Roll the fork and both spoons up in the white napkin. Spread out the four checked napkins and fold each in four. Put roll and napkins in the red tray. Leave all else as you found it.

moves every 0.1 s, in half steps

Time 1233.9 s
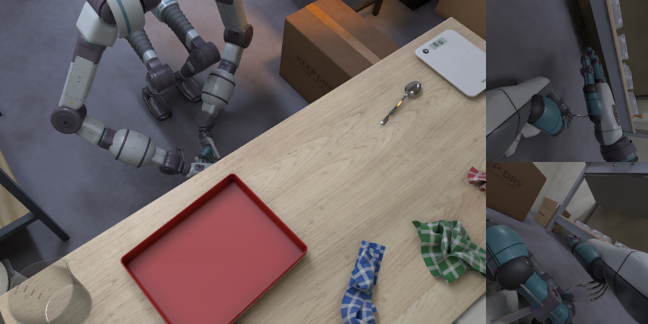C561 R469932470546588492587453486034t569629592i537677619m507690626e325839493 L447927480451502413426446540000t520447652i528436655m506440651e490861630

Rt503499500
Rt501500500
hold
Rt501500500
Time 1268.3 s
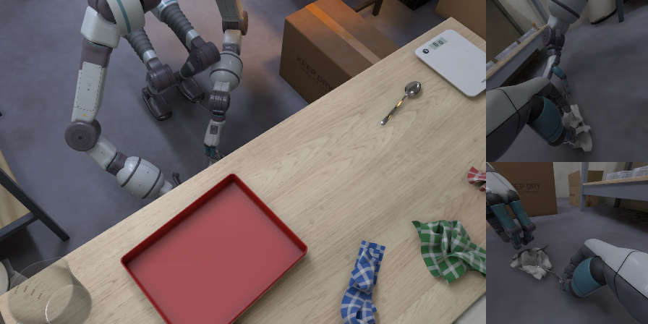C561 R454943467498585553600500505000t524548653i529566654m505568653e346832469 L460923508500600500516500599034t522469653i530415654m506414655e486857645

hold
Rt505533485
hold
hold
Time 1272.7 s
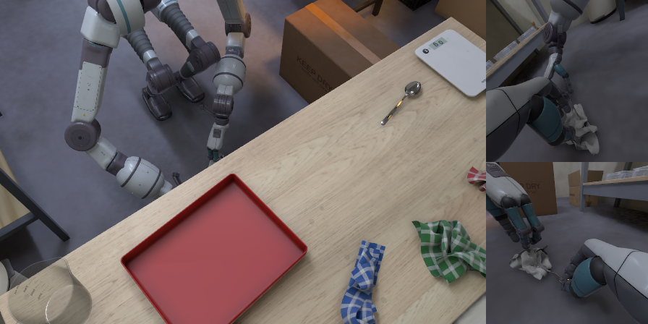C561 R454943467498585553600500505000t521548653i528566654m507568654e346832469 L464925504500600500518500598032t521468653i530416654m506416655e489858641

L509504493
L509504491
L509506491500502500500
L507506493
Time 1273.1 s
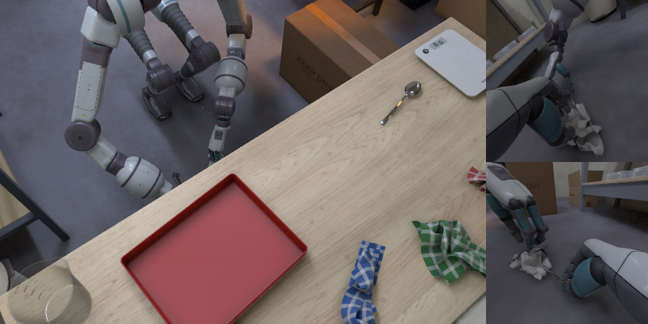C561 R454943467498585553600500505000t521548653i528566654m507568654e346832469 L465926502500600500518500598033t521469653i530416654m506415655e491858639

L507506493
L507504493
L507506493500502500500
L507506493
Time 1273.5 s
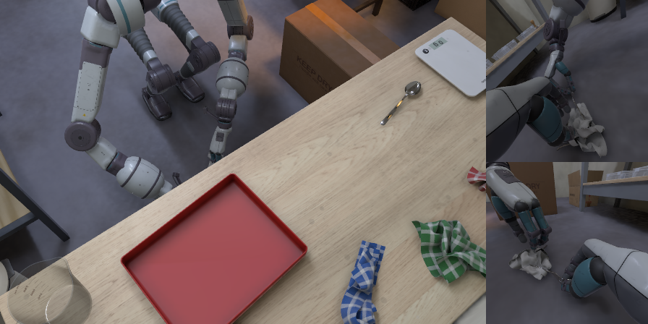C561 R454943467498585553600500505000t521548653i528566654m507568654e346832469 L467927501500600500519500598033t521469653i530416654m506415655e492858638

L507506493
L507506493
L507506493
L507508493500502500500
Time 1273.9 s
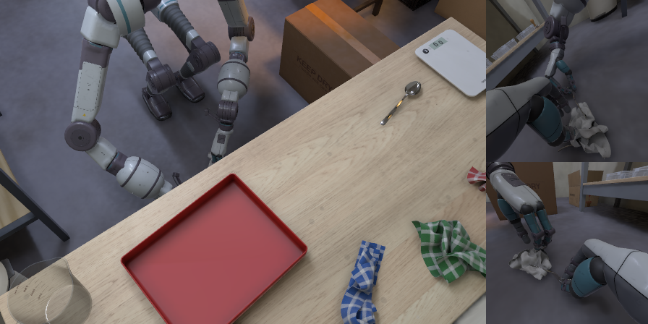C561 R454943467498585553600500505000t521548653i528566654m507568654e346832469 L468928499500600500519500598033t521469653i530416654m506415655e493858636

L507508495
L507508495
L505508494
L505508494500502500500
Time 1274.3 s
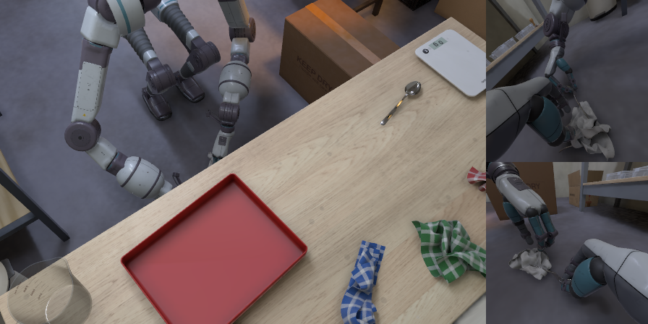C561 R454943467498585553600500505000t521548653i528566654m507568654e346832469 L469930498500600500520500598033t521469653i530416654m506415655e495858634

L502510496
L502512496
L500512496
L502510496498502500500
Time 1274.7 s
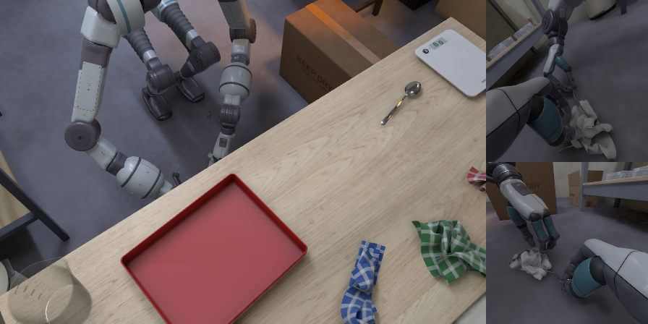C561 R454943467498585553600500505000t521548653i528566654m507568654e346832469 L470932497500600501521499598033t521469653i530416654m506415655e495859633

L502510498
Rt499532486 L502512498
L500512498
L500512498
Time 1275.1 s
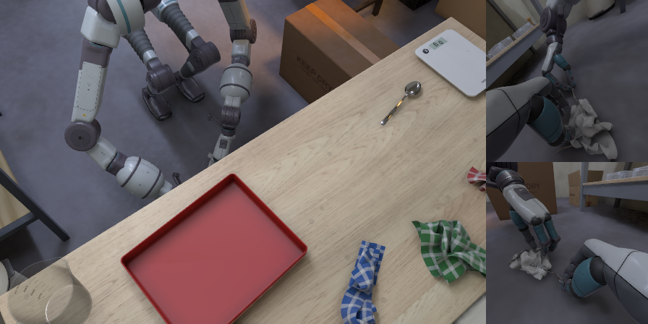C561 R454943467498585553600500505000t521548653i528566654m507568654e346832469 L470935497500600500522500598033t521469653i530416654m506415655e496859632

L502510498500502500500
L502510498
L502512498
L500514498
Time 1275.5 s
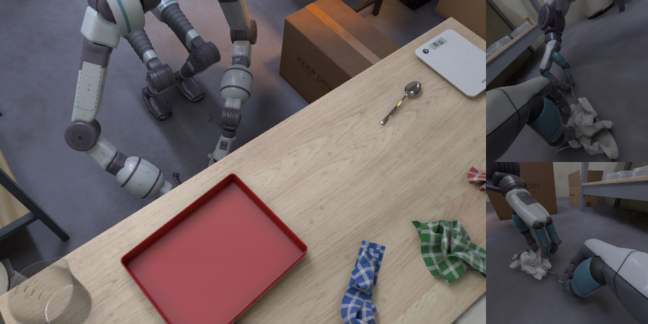C561 R454943467498585553600500505000t521548653i528566654m507568654e346832469 L470938496500600500523500597033t521469653i530416654m506415655e496859631

L500512498
L500510498
L502512500500502500500
L502512500i500499500
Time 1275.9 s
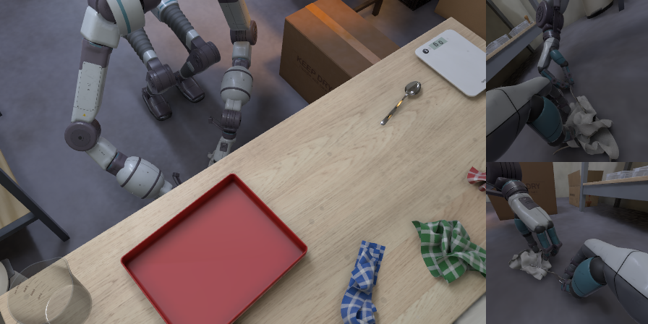C561 R454943467498585553600500505000t521548653i528566654m507568654e346832469 L471940496500600500524500597033t521469653i530416654m506415655e496859630

L502512500t500497500i500501500m500501500
L498510498t501494499i500504499m500502499
L500512498t501493499i500505499m500503499
L500512498t500495499
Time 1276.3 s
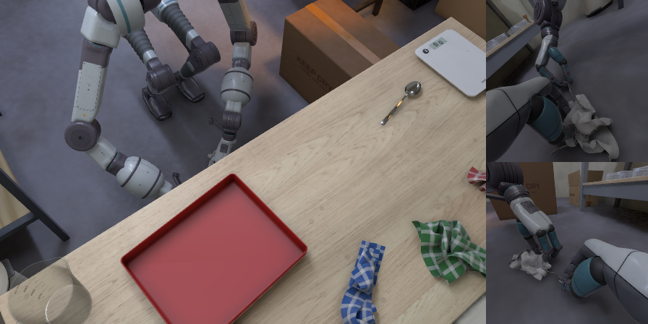C561 R454943467498585553600500505000t521548653i528566654m507568654e346832469 L470942496500600500524500597026t522464652i530419654m506417654e496859629

L500512498t500499500i500501500
L500512498500502500500i500499500
L500512500t500502501i500498501
L500512500m500500501
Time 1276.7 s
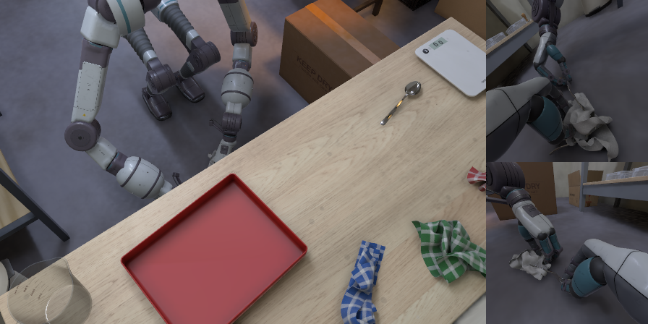C561 R454943467498585553600500505000t521548653i528566654m507568654e346832469 L470944495500600500524500597024t522463652i530418654m506418654e497859628

Lt500502501
L500500500
L500500502m500501500
Li500501500
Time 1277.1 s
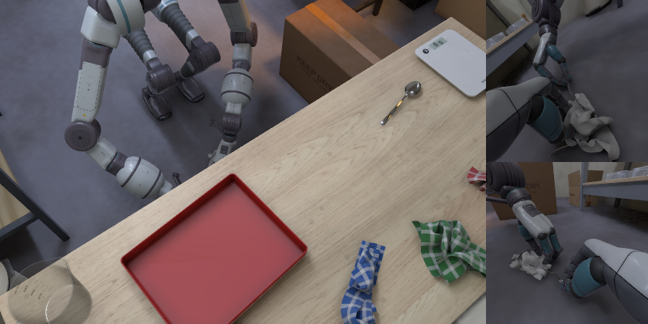C561 R454943467498585553600500505000t521548653i528566654m507568654e346832469 L470944495500600500524500597026t522464653i530418654m506419654e497859628

hold
Lm500501500
hold
hold
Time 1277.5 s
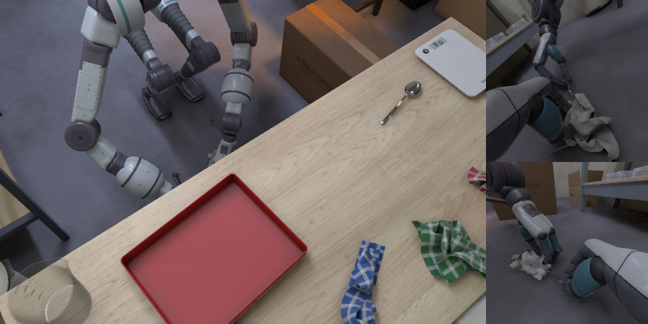C561 R454943467498585553600500505000t521548653i528566654m507568654e346832469 L470944495500600500524500597025t522464653i530419654m506420654e497859628

Lt500498500i500502500m500501500
Lt501488497i500508498m500504498
Lt502477493i500515496m500508497
Lt503469488i500519493m500511496
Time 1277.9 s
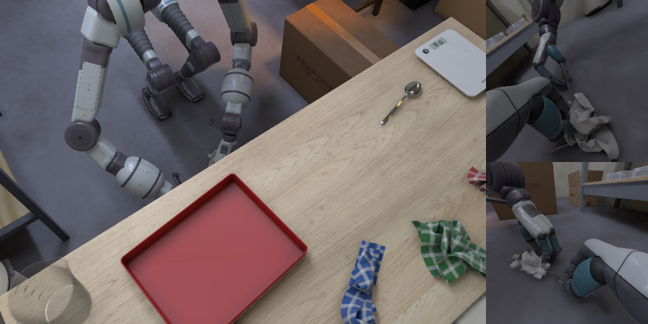C561 R454943467498585553600500505000t521548653i528566654m507568654e346832469 L470944495500600500524500597002t522450649i530429652m506426652e497859628

Li499515495
Lt503482493i499513495m500506499
Li499514495
Lt503482492i500516494m501506498
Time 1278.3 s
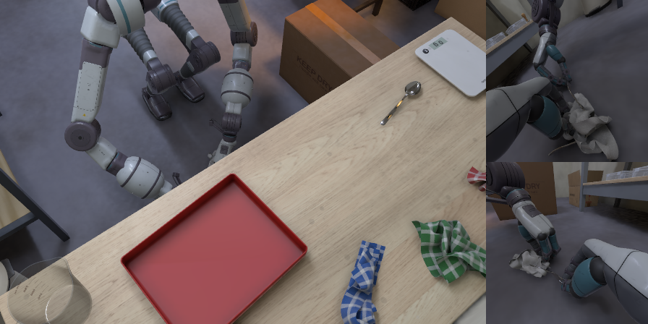C561 R454943467498585553600500505000t521548653i528566654m507568654e346832469 L470944495500600500525500597000t521446649i529428653m506430652e497859628

Lt504481492i500517494m501506498
Li500518494m500506498
Lt503480492m500506498
L500502502t503479491i499519493m500507498
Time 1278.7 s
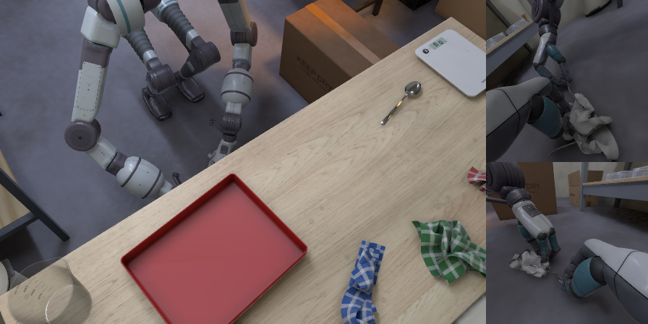C561 R454943467498585553600500505000t521548653i528566654m507568654e346832469 L470944495500600500525500597000t522446649i531429654m506432652e497859628

Lt504478491
Li498520492m501507498
Lt504478490m501507497
Lt504477490i498521491
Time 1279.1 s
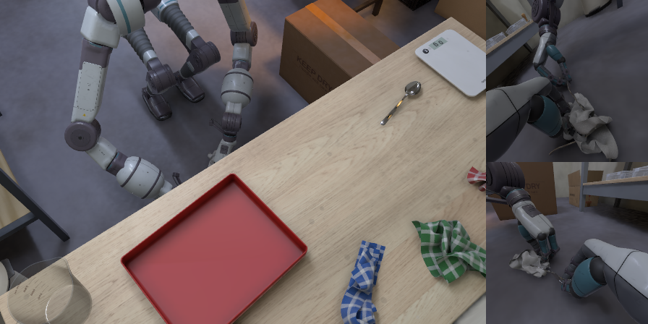C561 R454943467498585553600500505000t521548653i528566654m507568654e346832469 L470944495500600500524500597000t521446650i530429654m506433653e497859628

Lm500508497
hold
hold
Li499522491
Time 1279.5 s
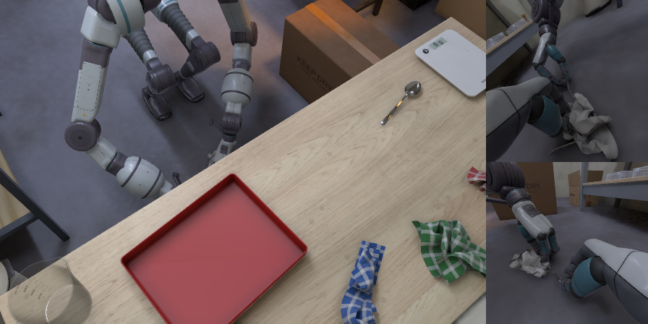C561 R454943467498585553600500505000t521548653i528566654m507568654e346832469 L470944495500600500525500597000t520446650i530429654m506434653e497859628

Rt499532486i501480491m499488494 Lt505476489
hold
Ri503479490m500489494 Lm501508496
hold
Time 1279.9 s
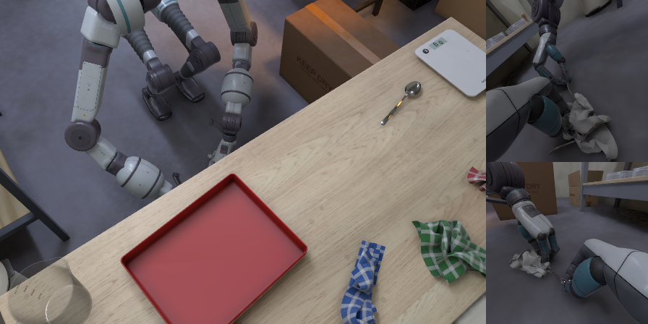C561 R454943467498585553600500505000t519548653i525566653m505568654e346832469 L470944495500600500525500597000t520446650i528429654m506434653e497859628

hold
hold
hold
L504496498
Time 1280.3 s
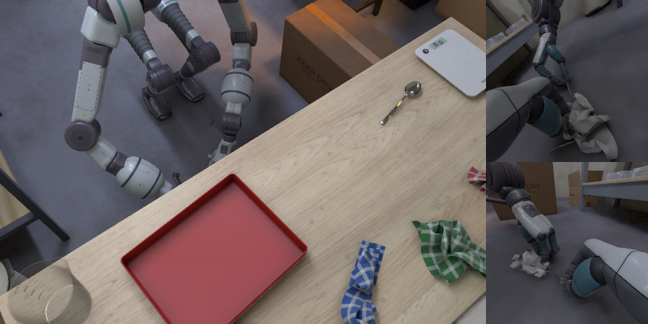C561 R454943467498585553600500505000t519548653i525566653m506568654e346832469 L470944495500600500525500597000t520446650i528429654m506434653e497859628

L506492497
L506488497
L506488497
hold
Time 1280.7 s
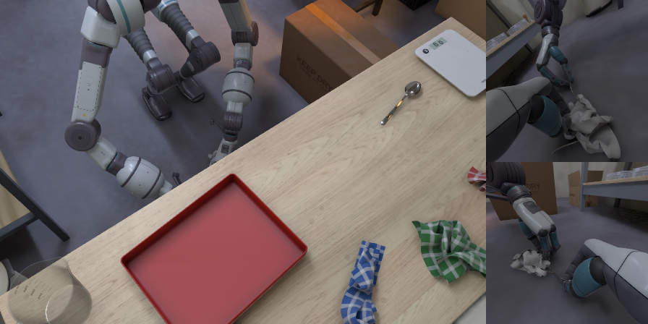C561 R454943467498585553600500505000t519548653i525566653m506568654e346832469 L472942495500600500524500597000t520446650i528429654m506434653e498859628

hold
hold
hold
hold
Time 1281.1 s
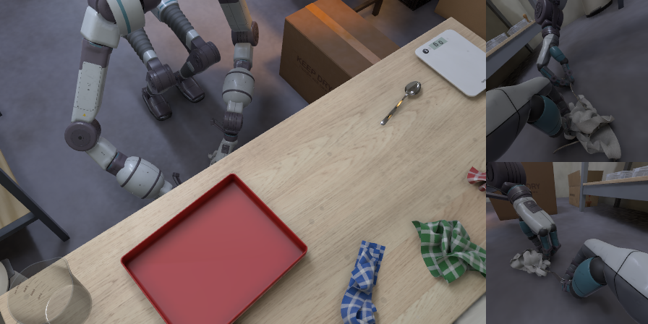C561 R454943467498585553600500505000t519548653i525566653m506568654e346832469 L472942495500600500525500597000t520446650i528429654m506434653e498859628

L502500498
L506498497
L508498497
L509500495
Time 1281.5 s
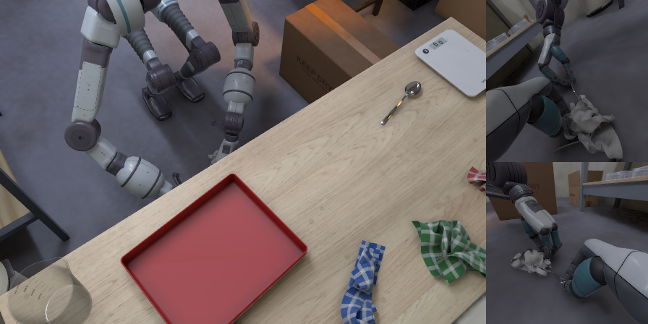C561 R454943467498585553600500505000t519548653i525566653m506568654e346832469 L473942494500600500525500597000t520446650i528429654m506434653e499859628

L509500495
L511498495
L513498495
L513498493
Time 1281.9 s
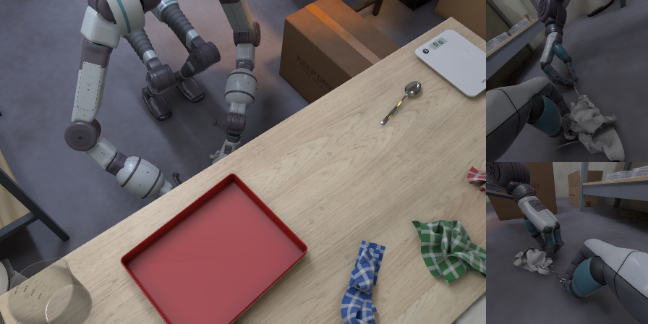C561 R454943467498585553600500505000t519548653i525566653m506567653e346832469 L475942493500600500525500597000t520446650i528429654m506434653e500859627

L511500493
L511500495
Ri504478490m501491495 L511498495
L513498495
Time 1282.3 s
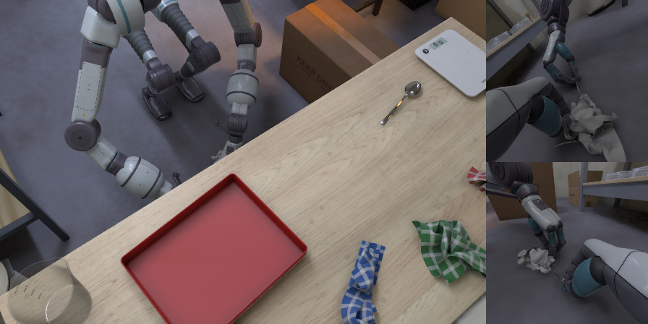C561 R454943467498585553600500505000t520548653i526566653m506567653e346832469 L477941492500600500525500597000t520446650i528429654m506434653e502859626

L513500495
Rt499533485i503479490 L511500495
L511498495
L513498495
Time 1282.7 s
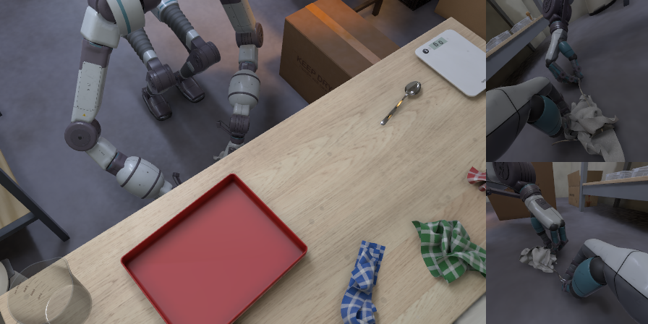C561 R454943467498585553600500505000t519548653i525567653m506566653e346832469 L480941491500600500525500597000t520446650i528429654m506434653e503858625

L513498495
L511498495
L511498495
L513500495
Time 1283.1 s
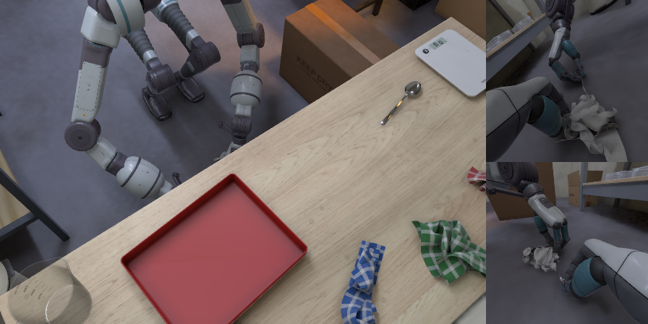C561 R454943467498585553600500505000t519548653i525567653m506566652e346832469 L482941490500600500525500597000t520446650i528429654m506434653e505858624

L511500495
L511500495
L511498495
L513498495
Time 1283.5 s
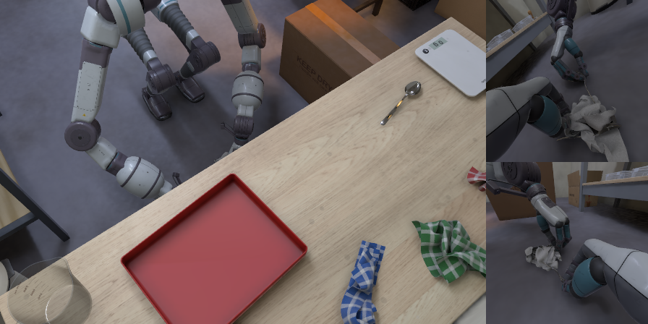C561 R454943467498585553600500505000t519548653i525567653m506566652e346832469 L484941489500600500525500597000t520446650i528429654m506434653e506858623

Ri504477490m500493497 L511498495
L509500495
L506500497
Ri502478490 L506500497
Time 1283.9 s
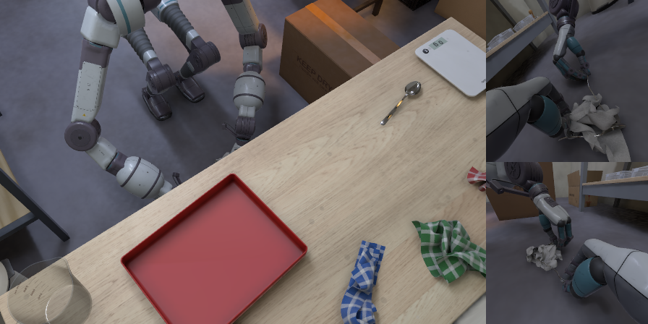C561 R454943467498585553600500504000t518548653i527567654m506566653e346832469 L486941488500600500525500597000t520446650i528429654m506434653e507857622

hold
Ri501479491
Rt501533485i499481491
Ri497484493
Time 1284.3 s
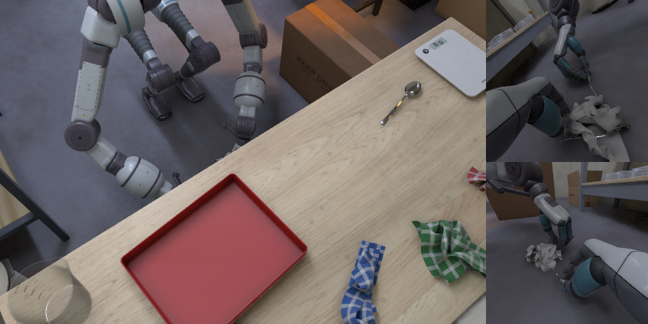C561 R454943467498585553600500504000t518548653i532567654m506567653e346832469 L486941488500600500525500597000t520446650i528429654m506434653e508857622

hold
Rt504532486i499482492
hold
hold
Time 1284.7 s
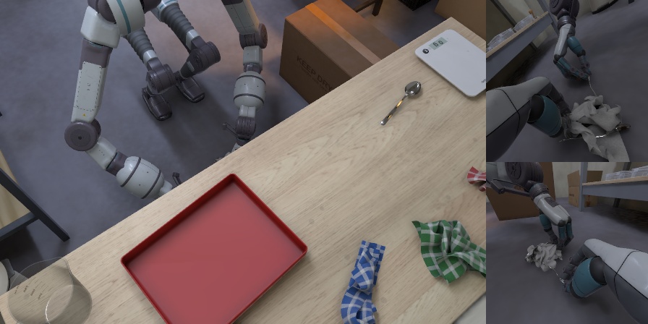C561 R454943467498585553600500504000t518548653i533567654m506567653e346832469 L486941488500600500525500597000t520446650i528430654m506434653e508857622

Ri497484493
hold
Rt505532486
Ri497483492
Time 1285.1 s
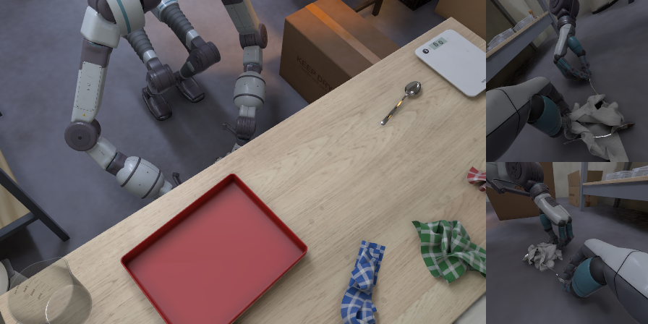C561 R454943467498585553600500505000t518549653i531567654m506568654e346832469 L486941488500600500525500597000t520446650i528430654m506434653e508857622

hold
Rt506532486i498482492
Ri500481491
hold
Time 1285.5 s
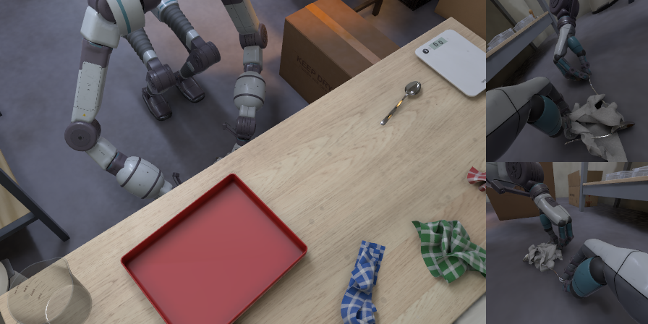C561 R454943467498585553600500505000t518549653i531566654m506568654e346832469 L486941488500600500525500597000t520446650i528430654m506434653e508857622

hold
Ri497484493
hold
hold
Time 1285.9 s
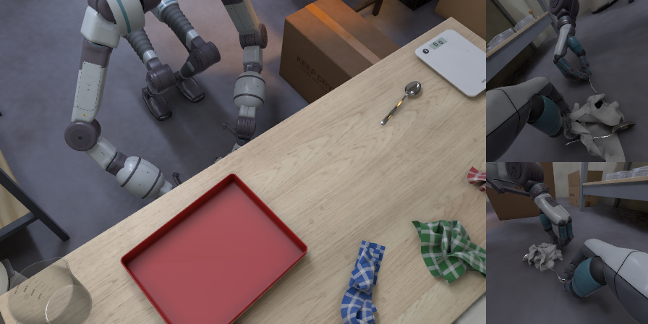C561 R454943467498585553600500505000t518549653i529567654m506568654e346832469 L486941488500600500525500597000t520446650i528430654m506434653e508857622

Rt506532486i500481492
hold
hold
hold
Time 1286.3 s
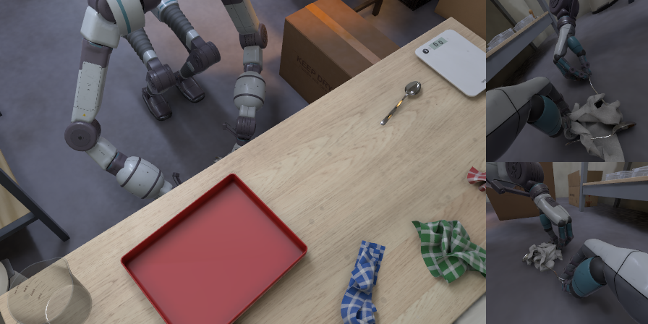C561 R454943467498585553600500505000t519549653i531566654m506568654e346832469 L486941488500600500525500597000t520446650i528430654m506434653e508857622

hold
hold
hold
hold
